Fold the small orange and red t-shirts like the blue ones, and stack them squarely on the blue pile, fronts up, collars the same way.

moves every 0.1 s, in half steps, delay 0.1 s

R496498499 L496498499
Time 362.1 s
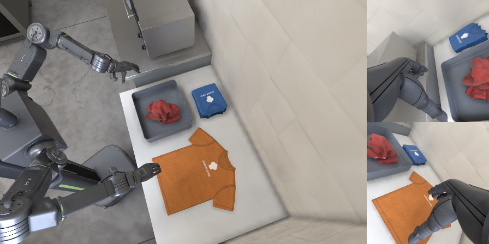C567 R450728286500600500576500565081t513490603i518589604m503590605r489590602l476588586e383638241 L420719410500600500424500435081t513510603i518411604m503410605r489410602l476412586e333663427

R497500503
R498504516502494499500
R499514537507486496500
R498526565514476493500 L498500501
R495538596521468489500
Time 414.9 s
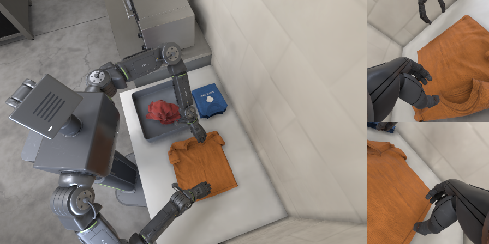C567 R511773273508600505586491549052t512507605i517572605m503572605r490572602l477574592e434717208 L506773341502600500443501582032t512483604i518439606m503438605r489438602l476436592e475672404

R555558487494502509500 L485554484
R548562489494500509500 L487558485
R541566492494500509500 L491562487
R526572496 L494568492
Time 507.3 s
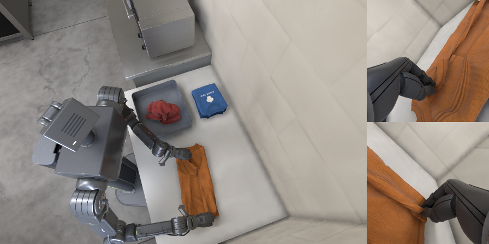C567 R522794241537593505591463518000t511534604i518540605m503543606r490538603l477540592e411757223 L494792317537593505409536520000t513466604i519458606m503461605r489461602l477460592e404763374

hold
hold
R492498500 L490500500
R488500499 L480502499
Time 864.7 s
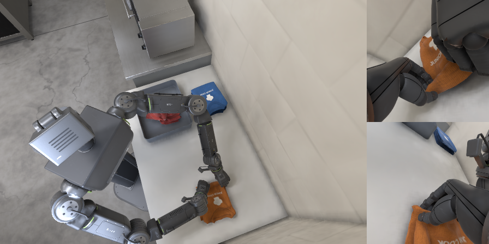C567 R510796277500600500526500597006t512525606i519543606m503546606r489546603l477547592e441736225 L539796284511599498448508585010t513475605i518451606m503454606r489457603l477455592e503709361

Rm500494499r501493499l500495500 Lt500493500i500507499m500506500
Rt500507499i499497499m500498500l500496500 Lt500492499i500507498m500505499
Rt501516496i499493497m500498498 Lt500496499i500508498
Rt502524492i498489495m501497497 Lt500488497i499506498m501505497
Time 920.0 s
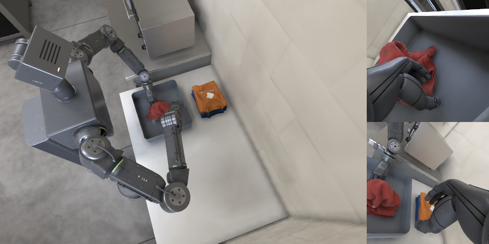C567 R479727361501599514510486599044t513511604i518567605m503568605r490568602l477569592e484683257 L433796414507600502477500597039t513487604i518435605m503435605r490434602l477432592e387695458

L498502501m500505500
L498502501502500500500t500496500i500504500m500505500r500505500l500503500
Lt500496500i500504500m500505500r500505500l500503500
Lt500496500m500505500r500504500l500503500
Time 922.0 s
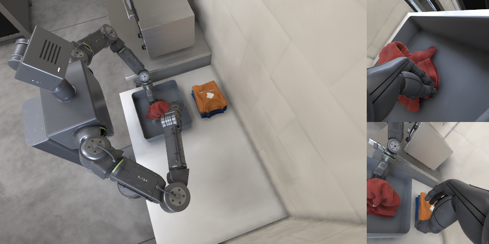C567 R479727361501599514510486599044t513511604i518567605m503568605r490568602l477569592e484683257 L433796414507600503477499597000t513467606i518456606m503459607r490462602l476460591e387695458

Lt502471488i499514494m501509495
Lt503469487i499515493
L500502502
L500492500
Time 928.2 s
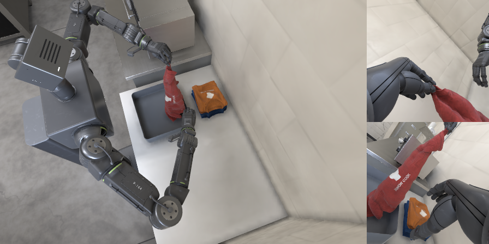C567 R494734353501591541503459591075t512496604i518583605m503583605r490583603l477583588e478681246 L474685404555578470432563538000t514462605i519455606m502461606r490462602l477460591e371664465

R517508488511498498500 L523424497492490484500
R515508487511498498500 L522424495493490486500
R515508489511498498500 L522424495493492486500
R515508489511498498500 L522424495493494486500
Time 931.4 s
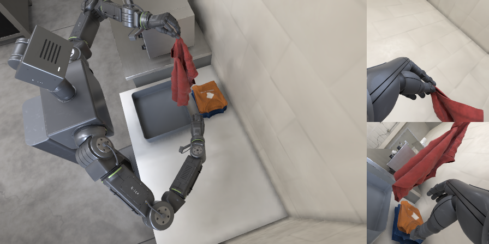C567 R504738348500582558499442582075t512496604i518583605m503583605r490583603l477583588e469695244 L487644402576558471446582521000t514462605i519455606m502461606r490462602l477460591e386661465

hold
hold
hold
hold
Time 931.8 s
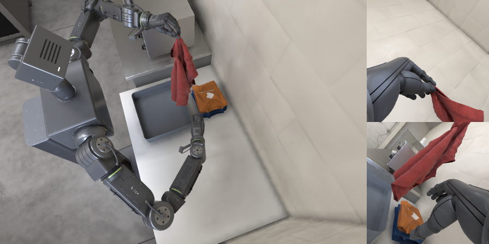C567 R504738348500582558499442582075t512496604i518583605m503583605r490583603l477583588e469695244 L487644402576558471446582521000t514462605i519455606m502461606r490462602l477460591e386661465

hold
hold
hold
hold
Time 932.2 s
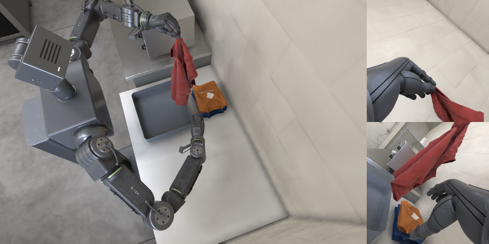C567 R504738348500582558499442582075t512496604i518583605m503583605r490583603l477583588e469695244 L487644402576558471446582521000t514462605i519455606m502461606r490462602l477460591e386661465

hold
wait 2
R498498500499502506500 L497498497500504500500
R500496500499504512500 L498498493500508500500
R504494501497504522500 L497500489500514500500
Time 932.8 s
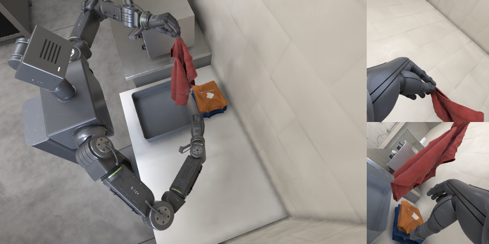C567 R503738348499582557500443582075t512496604i518583605m503583605r490583603l477583588e469695244 L487644402576558470447582521000t514462605i519455606m502461606r490462602l477460591e386661465

R506494501495506528500 L497500487502518500500
R508494502494506532500 L496500484501520502500
R508494502493506535500 L496498484501522502500
R508492502493506535500 L496498483501524502500
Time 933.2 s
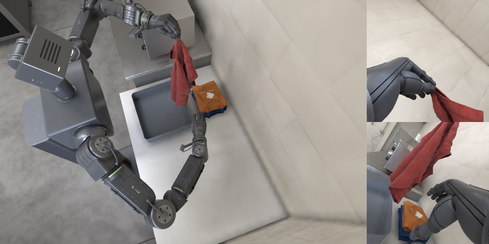C567 R504737349487582555512446583075t512496604i518583605m503583605r490583603l477583588e471693245 L487644399572559463448581528000t514462605i519455606m502461606r490462602l477460591e386658465

R508492500493506535500 L496498483500522500500
R508494500493508535500 L496498484500522500500
R508494500493508535500 L496498484500522500500
R510494502493508535500 L498496485500522500500
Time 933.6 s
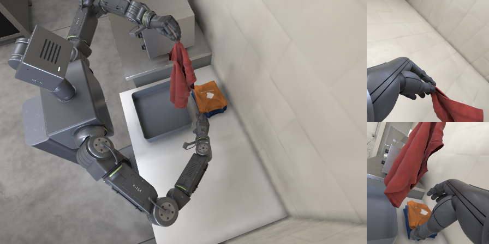C567 R505736349475581553524452584075t512496604i518583605m503583605r490583603l477583588e473692247 L486644397567559456451581533000t514462605i519455606m502461606r490462602l477460591e386654465

R508494502493506535500 L496496483500522500500
R510494502493506535500 L497498481500522502500
R508494502493506535500e517492516 L495498480501524502500
R508494500493506535500e519490517 L497498481502524500500
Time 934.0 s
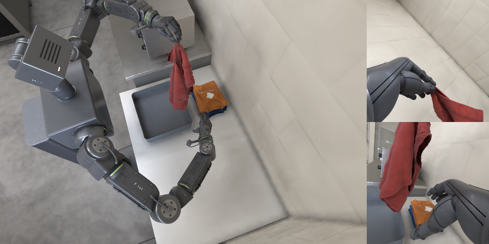C567 R507736349461576552536460585075t512496604i518583605m503583605r490583603l477583588e475691249 L486644394561560448455580539000t514462605i519455606m502461606r490462602l477460591e389656465

R508494500493508535500 L495498480500524500500
R508494500495508536500 L496498483500524500500
R508496502493508535500 L494498482500524500500
R506496501493506535500 L496498483500524500500
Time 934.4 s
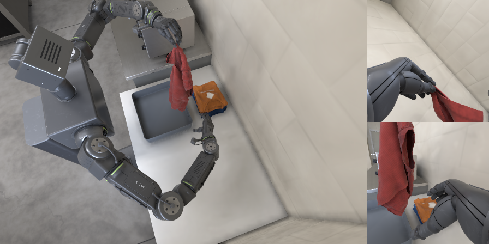C567 R508735349449569551546471584075t512496604i518583605m503583605r490583603l477583588e478690251 L486644391554560441459580545000t514462605i519455606m502461606r490462602l477460591e394662464

R506496501493506535500 L496498483500522500500e531518491
R506496501493506535500e508510518 L496498483502522500500
R508496502493506535500 L496498483502522500500
R506496501493506535500 L496498483501524502500
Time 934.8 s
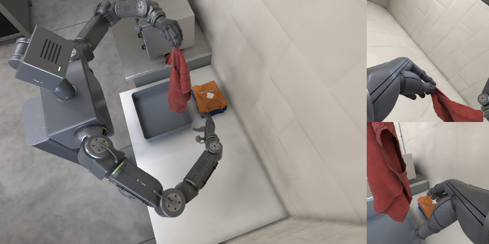C567 R509734350437559551553485583075t512496604i518583605m503583605r490583603l477583588e479691254 L486644388545561435466579551000t514462605i519455606m502461606r490462602l477460591e400666462

R506496499494508533500 L496498483500522502500
R506496499495506530500e502512515 L498498485500520502500
R504496501496504524500 L497498487500516500500
hold
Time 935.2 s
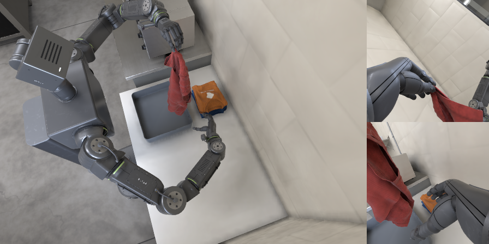C567 R510733350429549551557497582075t512496604i518583605m503583605r490583603l477583588e480692256 L485644386537561431471579554000t514462605i519455606m502461606r490462602l477460591e405668460

R498498500
R498498500500502502500
hold
hold
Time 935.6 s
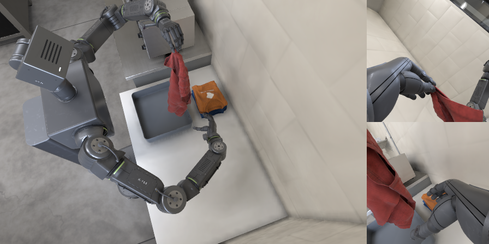C567 R510733350428547551558500581075t512496604i518583605m503583605r490583603l477583588e480692256 L485644385536562430472579555000t514462605i519455606m502461606r490462602l477460591e406669460

hold
hold
hold
hold
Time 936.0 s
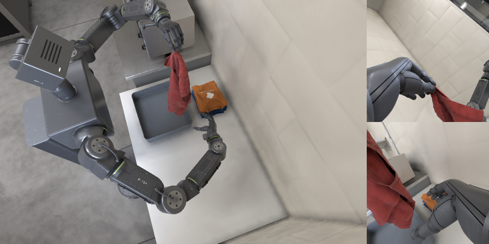C567 R510733350428547552558500581075t512496604i518583605m503583605r490583603l477583588e480692256 L485644385536562430472579555000t514462605i519455606m502461606r490462602l477460591e406669460

hold
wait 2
R496500499501500506500
R497502497501502515500
R495506497502504525500
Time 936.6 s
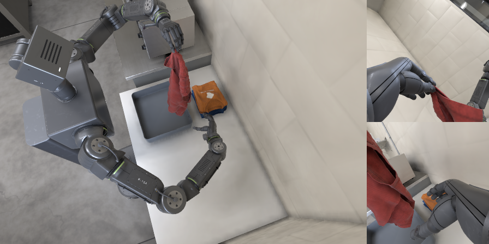C567 R510733350427545552559501581075t512496604i518583605m503583605r490583603l477583588e480693256 L485644385536562430472579555000t514462605i519455606m502461606r490462602l477460591e406669460

R495508497502506533500e492530515
R492510498503506540500e487538518
R492512498504508544500e485544519
R490512498504508544500e484542517
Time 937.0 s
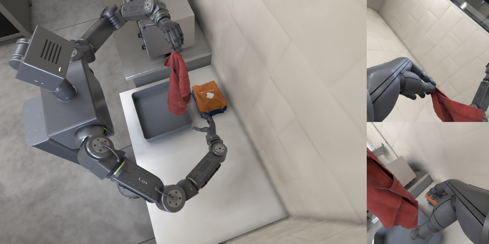C567 R510734350422532554560510580075t512496604i518583605m503583605r490583603l477583588e479696258 L485644385536562430472579555000t514462605i519455606m502461606r490462602l477460591e406669460

R490510500504508544500e484540517
R490510500502508544500e482540516
R488510499502506544500e481540518
R488510499502508544500e482538516
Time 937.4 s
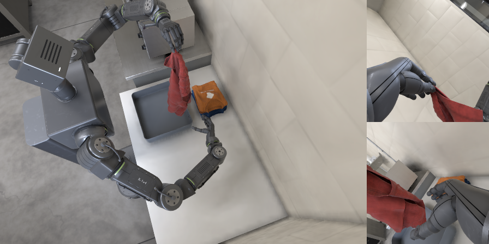C567 R508735350420512558559523577075t512496604i518583605m503583605r490583603l477583588e476702260 L485644385536562430472579555000t514462605i519455606m502461606r490462602l477460591e406669460

R487510501504508544500e479538518
R487508503504508542500e477538517
R486508505504508542500e475538517
R484508504502506544500e478534513
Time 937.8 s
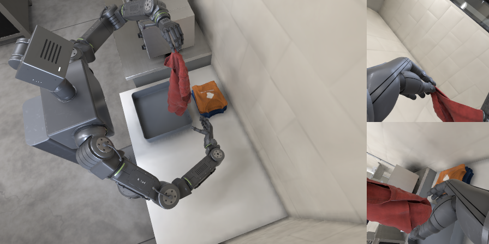C567 R507736350421492561555535575075t512496604i518583605m503583605r490583603l477583588e473708262 L485644385536562430472579555000t514462605i519455606m502461606r490462602l477460591e406669460

R484508506502508544500e477532511
R478508513504508544500e472534512
R470508521504508544500e468538513
R459508533504506542500e463540516
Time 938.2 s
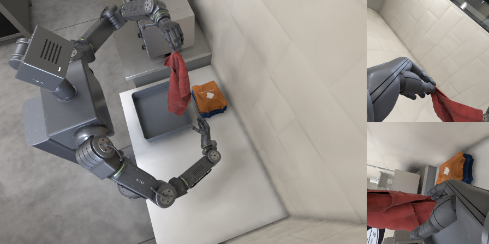C567 R505737352428474564549547574075t512496604i518583605m503583605r490583603l477583588e469713263 L485644385536562430472579555000t514462605i519455606m502461606r490462602l477460591e406669460

R451506541502506542500e462538513
R444504550503506540500e459540517
R444504552501506537500e456540518
R451504548503506532500e463534518
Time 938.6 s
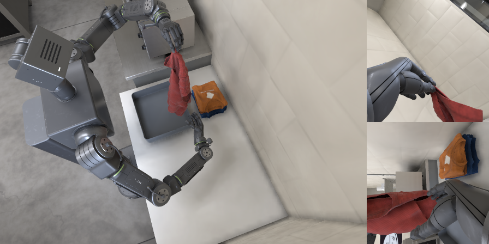C567 R497738359439456566538556573075t512496604i518583605m503583605r490583603l477583588e461720265 L485644385536562430472579555000t514462605i519455606m502461606r490462602l477460591e406669460

R460502538502506525500
R473502524
hold
hold
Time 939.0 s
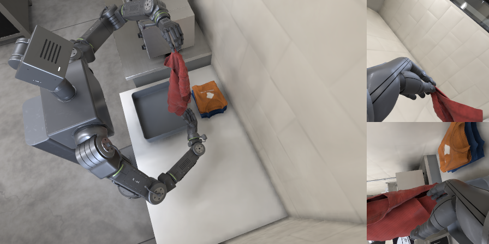C567 R492738364446449567534560573075t512496604i518583605m503583605r490583603l477583588e457724267 L485644386536562430472579555000t514462605i519455606m502461606r490462602l477460591e406669460

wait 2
R498498501499498504500
R497498505498496508500
R495498511499494514500
R494498517497492520500
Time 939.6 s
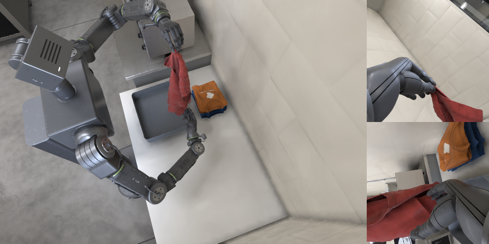C567 R492738365446448567532561573075t512496604i518583605m503583605r490583603l477583588e457724267 L485644385536562430472579555000t514462605i519455606m502461606r490462602l477460591e406669460

R493498521496490524500
R492498523496490526500
R492496523496490526500
R493494521496490526500
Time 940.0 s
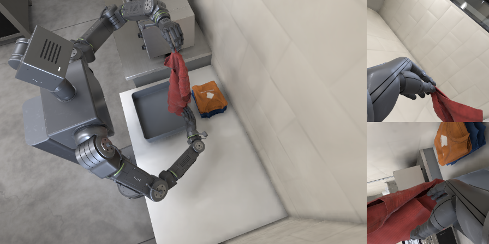C567 R492738368450444565522565573075t512496604i518583605m503583605r490583603l477583588e459724270 L485644386536562430472579555000t514462605i519455606m502461606r490462602l477460591e406669460

R493494521496490526500
R492492523496490524500e504506526
R494490525e500508525
R494484525e501506523
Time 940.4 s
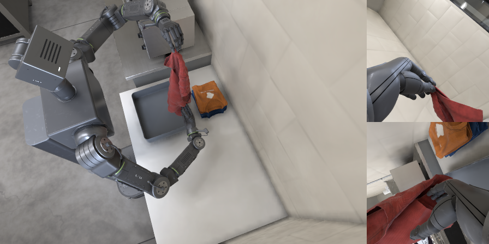C567 R491737371454438564509569572075t512496604i518583605m503583605r490583603l477583588e460724273 L485644386536562430472579555000t514462605i519455606m502461606r490462602l477460591e406669460

R496480524
R495476521
R496478517
R497482514
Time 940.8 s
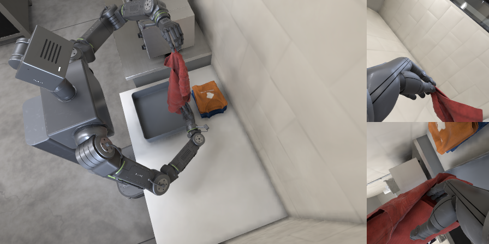C567 R490734375456437564505569572075t512496604i518583605m503583605r490583603l477583588e461724275 L485644386536562430472579555000t514462605i519455606m502461606r490462602l477460591e406669460

hold
hold
hold
R498498500
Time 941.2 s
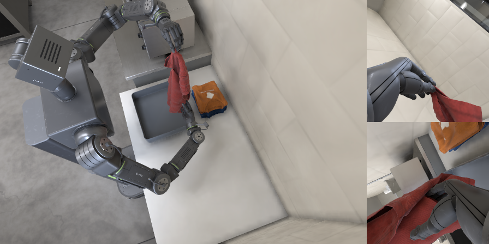C567 R490732377456437564505569572075t512496604i518583605m503583605r490583603l477583588e461724276 L485644386536562430472579555000t514462605i519455606m502461606r490462602l477460591e406669460

hold
hold
hold
hold
hold
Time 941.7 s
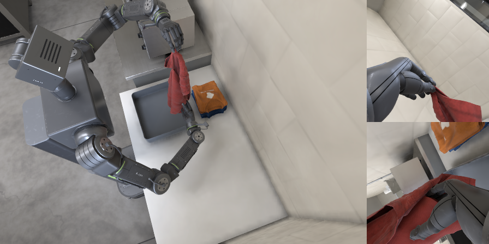C567 R490732377456437564505569572075t512496604i518583605m503583605r490583603l477583588e461724276 L485644386536562430472579555000t514462605i519455606m502461606r490462602l477460591e406669460

hold
hold
hold
hold
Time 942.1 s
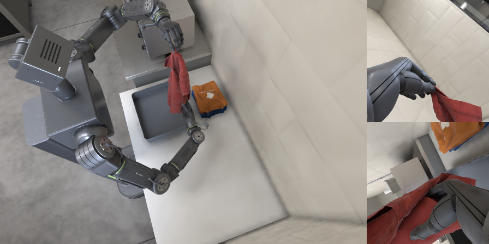C567 R490732377456437564505569572075t512496604i518583605m503583605r490583603l477583588e461724276 L485644386536562430472579555000t514462605i519455606m502461606r490462602l477460591e406669460

hold
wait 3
Rt500501500m500499500r500501500
R500496502t500505500i500495500m500495500r500496500l500496502
R499494504t500505500r500496500
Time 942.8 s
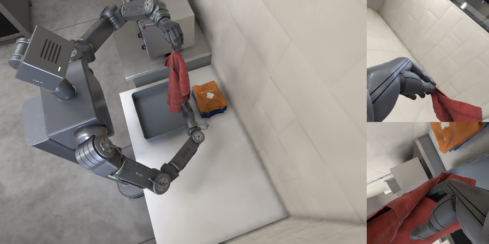C567 R490732377456437564505569572073t513496604i518583605m503582605r490583603l477583588e461724276 L485644386536562430472579555000t514462605i519455606m502461606r490462602l477460591e406669460

Rt500505500i500496500m500495500l500496502
R499496504t500505500i500496500m500495500r500496500l500496502
Rt500505500i500496500m500495500l500495502
Rt500505500i500496500m500495500r500496500
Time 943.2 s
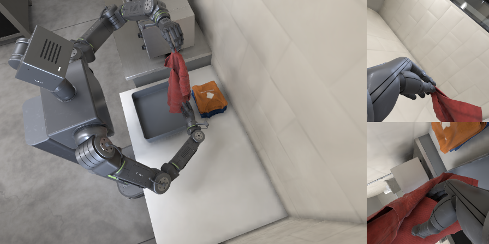C567 R491732378455437564505569572062t513502605i518577605m503576605r490579603l477578591e461724277 L485644386536562430472579555000t514462605i519455606m502461606r490462602l477460591e406669460

Rt500505500i500496500m500495500r500496500l500494500
Rt500504500i500496500m500495500r500496500l500496500
Rt500504500i500496500m500495500r500496500l500497499
Rt500504500i500495500m500495500r500496500l500496500
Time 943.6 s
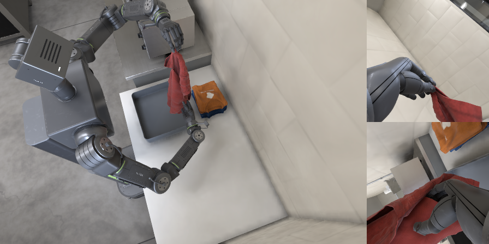C567 R491732378456437564505569572049t513509605i518571605m503569605r490573603l477570592e461724277 L485644386536562430472579555000t514462605i519455606m502461606r490462602l477460591e406669460

Rt500504500i500495500m500495500r500496500l500495500
Rt500504500i500495500m500495500r500495500l500494500
Rt500504500i500495500m500495500r500495500l500495500
Rt500504500i500495500m500495500r500495500l500495500
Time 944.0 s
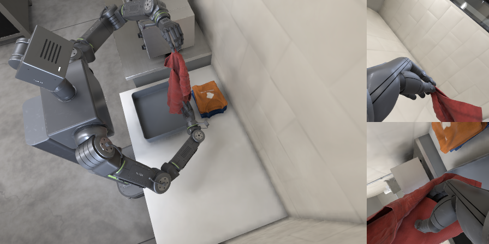C567 R491732378456437564505569572040t513513605i518566605m503564605r490569603l477565592e461724277 L485644386536562430472579555000t514462605i519455606m502461606r490462602l477460591e406669460

Rt500504500i500495500m500495500r500495500l500495500
Rt500504500i500494500m500495500r500494500l500495500
Rt500504500i500494500m500495500r500494500l500495500
Rt500504500i500494500m500495500r500494500l500495500
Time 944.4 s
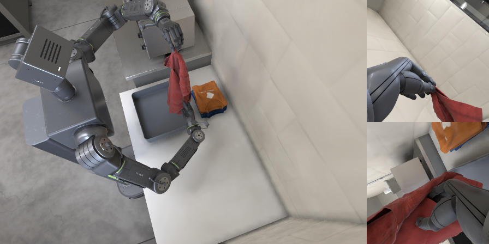C567 R491732378456437564505569572029t513517605i518559606m503557605r490562603l477559592e461724277 L485644386536562430472579555000t514462605i519455606m502461606r490462602l477460591e406669460

Rt500505500i500494500m500495500r500494500l500495500
Rt500505500i500494500m500495500r500494500l500495500
Rt500505500i500494500m500495500r500494499l500495500
Rt500505500i500494500m500495500r500494499l500495500
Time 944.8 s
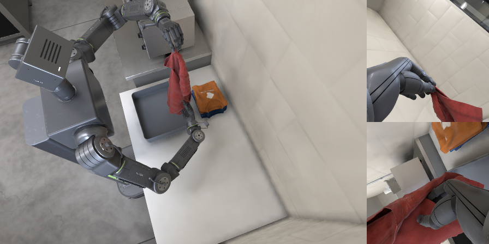C567 R491732378456437564505569572015t513523605i518551606m503550605r490553603l477552592e461724277 L485644386536562430472579555000t514462605i519455606m502461606r490462602l477460591e406669460

Rt500505500i500494500m500495500r500494500l500495500
Rt500505500i500493500m500495500l500495500
Rt500505500i500493499m500495500r500495500l500495500
Rt500506500i500493498m500495500r500495500l500494500
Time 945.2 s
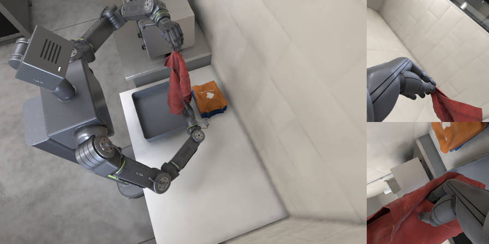C567 R491732378456437564505569572004t513528605i518545606m503545605r490547602l476546592e461724277 L485644386536562430472579555000t514462605i519455606m502461606r490462602l477460591e406669460

Rt500506500m500494500r500495500l501495500
Rt500508500r500495500
R497498495t500507498m500498499r500495500
R499496485499500494500t502517494i499491496m501494497 L497500497500498500500
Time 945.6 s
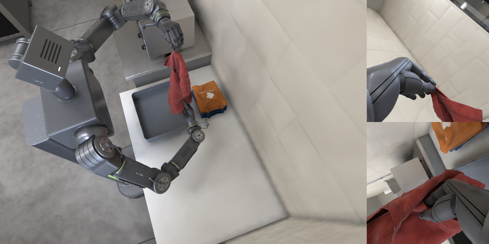C567 R491732378456437564505569572000t512530606i518541605m503541607r490541603l477540592e461724277 L485644386536562430472579555000t514462605i519455606m502461606r490462602l477460591e406669460

R500494473501502486500t503525489i498487494m501492495 L497500497500496500500
R502490459502504476500t503529487i497486493m501491495 L497500497500494500500
R503484447501504469500 L497500497500492500500
R506480442503504464500i498485493 L497502497500492500500
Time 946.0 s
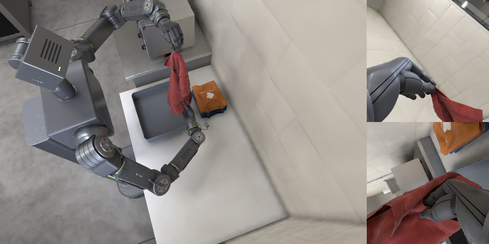C567 R491731375453439564509569572000t512532605i518541605m502540606r490538602l477540592e461724274 L485644386537561430471579554000t514462605i519455606m502461606r490462602l477460591e406669460

R507478438504506460500 L497502497502490500500
R508478440504508458500 L497502497502490500500
R510476443504512458500 L497500497502488500500
R509474445502514457500t504527488 L497500497502488500500
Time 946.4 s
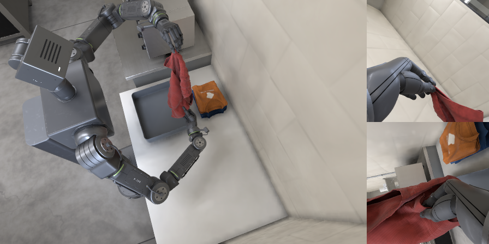C567 R492728365442451565527564572000t511532605i518541605m502540606r490538602l477540592e460721264 L485645385541562433468578553000t514462605i519455606m502461606r490462602l477460591e403667461

R509472447502516457500 L497500495502488500500
R508470449502516459500 L499500494502488500500
R508470449502516459500 L501500494502488500500
R508470450504514458500 L501500494502488500500
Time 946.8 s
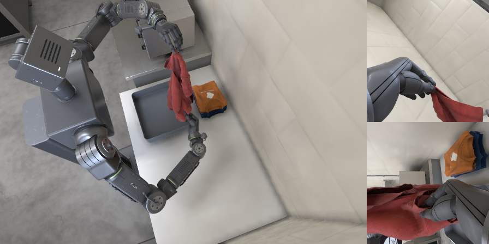C567 R493725358439462569545556570000t511532605i518541605m502540606r490538602l477540592e458718257 L485645385544563436465578552000t514462605i519455606m502461606r490462602l477460591e402665462

R509468453504514458500e484478455 L501500494502488500500
R509468455504514458500 L502500492502488500500
R510468459504516460500 L502500490501488502500
R509472465502514466500 L502500492501490502500
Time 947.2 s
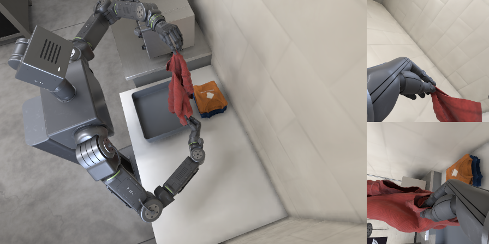C567 R495721351437475574561543566000t511533605i518541605m502540606r490538602l477540592e455715250 L486645384548563439461577550000t514462605i519455606m502461606r490462602l477460591e401662462

R506476475502510474500 L501498494502492500500
hold
hold
L498500500
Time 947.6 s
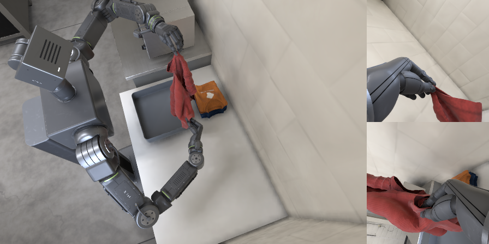C567 R497717346439485578572531562000t511533605i518541605m502540606r490538602l477540592e453713246 L487645383550564442458577549000t514462605i519455606m502461606r490462602l477460591e400658462

hold
hold
hold
hold
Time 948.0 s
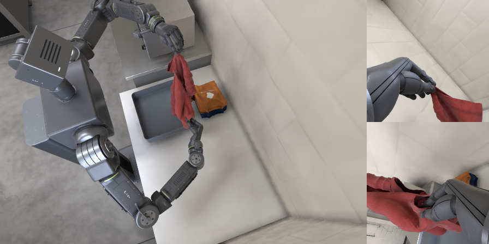C567 R497717346439485578572531562000t511533605i518541605m502540606r490538602l477540592e453713246 L487645383551564442458577549000t514462605i519455606m502461606r490462602l477460591e400658462

hold
R498498500
L496498501
hold
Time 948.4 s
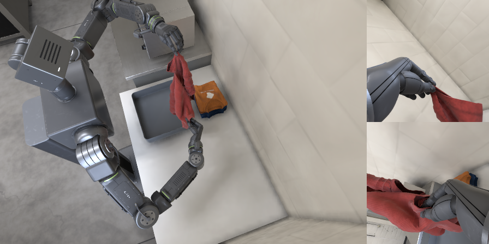C567 R497717346439485578572531563000t511533605i518541605m502540606r490538602l477540592e453713246 L487645383551564442458577549000t514462605i519455606m502461606r490462602l477460591e400658462

hold
L496498499
hold
hold
